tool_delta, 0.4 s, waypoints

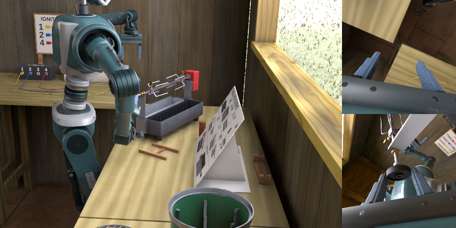R -150 507 1733, 8 -42 90, -60 70 38, 50. L -200 441 2296, 0 100 0, -99 0 -13, 76. Base. Camera 705, 1 31 95, 100 -2 0

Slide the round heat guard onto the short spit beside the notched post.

R507500509500500500490 L500500500 B500500500
